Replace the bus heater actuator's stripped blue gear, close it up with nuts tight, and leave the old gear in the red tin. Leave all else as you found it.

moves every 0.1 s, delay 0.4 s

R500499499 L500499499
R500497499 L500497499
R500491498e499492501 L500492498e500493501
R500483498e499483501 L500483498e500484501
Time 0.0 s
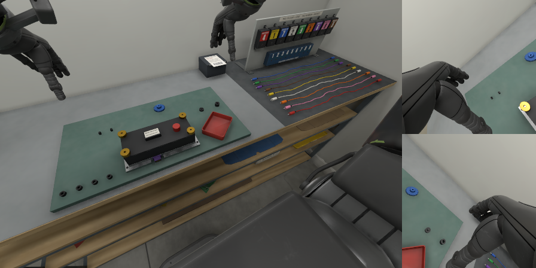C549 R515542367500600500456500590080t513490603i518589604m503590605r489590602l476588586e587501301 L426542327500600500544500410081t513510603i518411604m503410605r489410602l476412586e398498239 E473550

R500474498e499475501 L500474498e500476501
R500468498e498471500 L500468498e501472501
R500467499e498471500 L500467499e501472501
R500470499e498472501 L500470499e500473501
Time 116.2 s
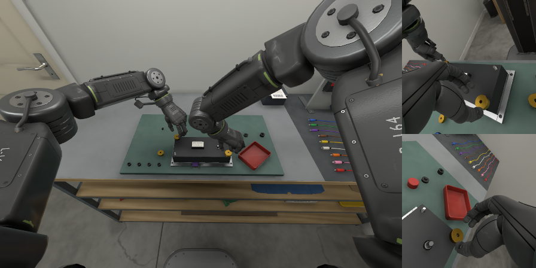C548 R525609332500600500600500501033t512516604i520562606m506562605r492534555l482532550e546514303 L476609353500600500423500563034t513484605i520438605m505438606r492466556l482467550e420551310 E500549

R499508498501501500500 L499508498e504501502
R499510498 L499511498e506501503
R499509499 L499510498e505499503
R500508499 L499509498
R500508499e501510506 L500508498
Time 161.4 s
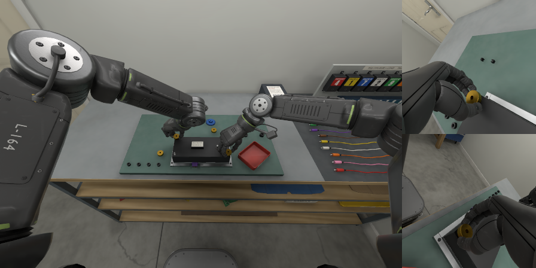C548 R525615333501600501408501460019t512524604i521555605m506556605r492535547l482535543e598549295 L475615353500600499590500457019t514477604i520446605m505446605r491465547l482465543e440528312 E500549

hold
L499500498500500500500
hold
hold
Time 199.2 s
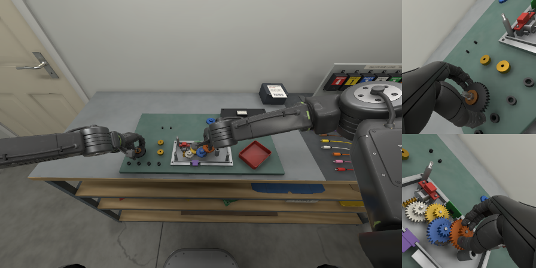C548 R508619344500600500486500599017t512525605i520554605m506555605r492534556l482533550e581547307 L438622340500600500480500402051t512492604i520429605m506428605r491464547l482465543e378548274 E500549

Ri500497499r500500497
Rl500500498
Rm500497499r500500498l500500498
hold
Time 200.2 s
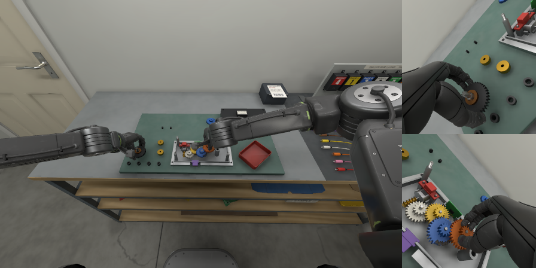C548 R508619344500600500486500599014t513526604i521552605m506555605r492533552l482533546e581547307 L438622340500600500480500402051t512492604i520429605m506428605r491464547l482465543e378548274 E500549

R499477502500499500500
R497474509
R494473519500498500500e493484501
R488479533500497500500e483488505
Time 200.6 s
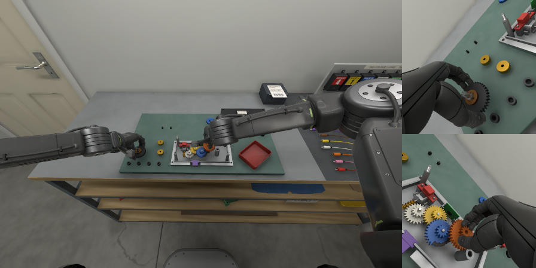C548 R508616344500600500486500599015t512526604i520552605m506555605r492534551l482534546e581545306 L438622340500600500480500402051t512492604i520429605m506428605r491464547l482465543e378548274 E500549

R483487545500497500500e476495508
R480494553500497500500e468504511
R480499556501497500500e466511511
R482508550501497500500e466516510
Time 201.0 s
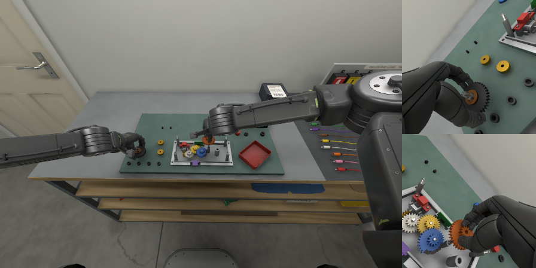C548 R506608348500600500484500599015t512526604i520552605m506555605r492534551l482534546e579539307 L438622340500600500480500402051t512492604i520429605m506428605r491464547l482465543e378548275 E500549

R486518541501497500500e467520509
R491532527501497501500e476525506
R495544515501497501500e481529505
R498547506
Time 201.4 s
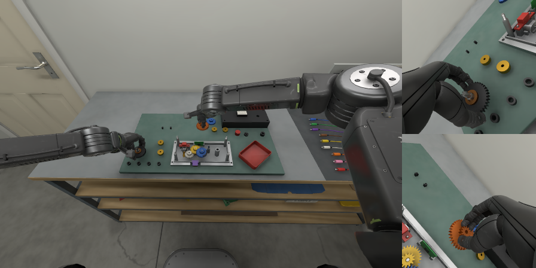C548 R500606365500600499480501598015t512526604i520552605m506555605r492534551l482534546e569542310 L438622340500600500480500402051t512492604i520429605m506428605r491464547l482465543e378548274 E500549

R500543501501498500500
R501532499
R502522498501499500500
R501512498
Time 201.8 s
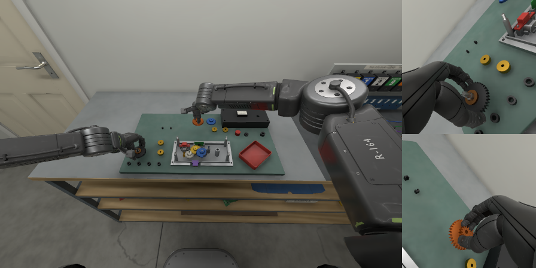C548 R497614375500600499477501597014t512526604i520552605m506555605r492534551l482534546e563547312 L438622340500600500480500402051t512492604i520429605m506428605r491464547l482465543e378548274 E500549

hold
R501502499
R501500499
hold
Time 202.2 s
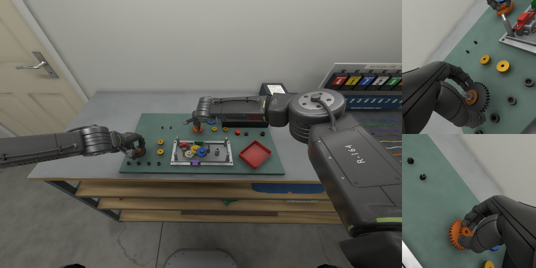C548 R496626375500600499476501597014t512526604i520552605m506555605r492534551l482534546e561554312 L438621340500600500480500402051t512492604i520429605m506428605r491464547l482465543e378548274 E500549

hold
Rt500503500i500499500m500499500
Rt501500500i500499500m500499500
Rt500499500i500501500m500501500
Rt500498500i500502500m500502500
Rt500497500i500503500m500503500
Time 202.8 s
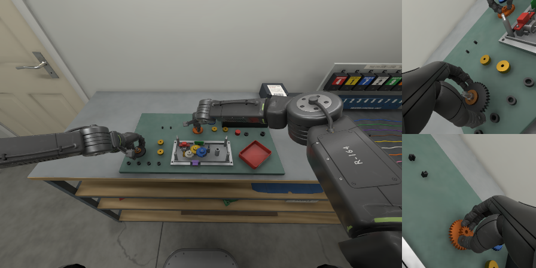C548 R496628375500600500475500597014t512526604i520552605m506555605r492534551l482534546e560555312 L438621340500600500480500402051t512492604i520429605m506428605r491464547l482465543e378548274 E500549

Rt500496500i500503500m500503500
Rt500495500i500504500
Ri500504500
Rt500496500
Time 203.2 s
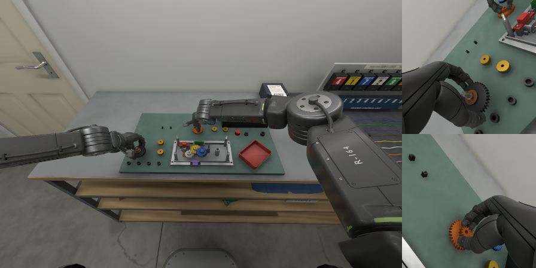C548 R496628375500600500475500597018t512525604i520554605m506557605r492534551l482534546e560555312 L438621340500600500480500402051t512492604i520429605m506428605r491464547l482465543e378548274 E500549

hold
Ri500502500
Ri500501500
R501494499t500499500
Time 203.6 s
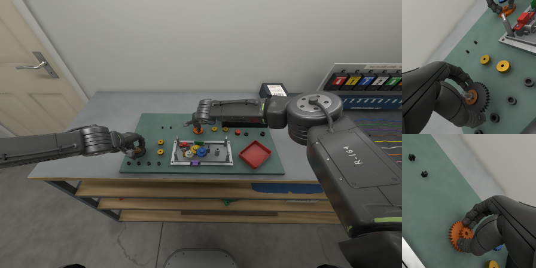C548 R496628375500600500475500597025t512520604i520558605m506558605r492534551l482534546e560555312 L438621340500600500480500402051t512492604i520429605m506428605r491464547l482465543e378548274 E500549

R501484499
R501470498500501500500t500501500r500500501l500500501
R501457496500502500500r500500502l500499502e506476500
R502453489500503500500e510469498
R504459478500503500500l501499502
R506471462500503500500r500499502l501499502
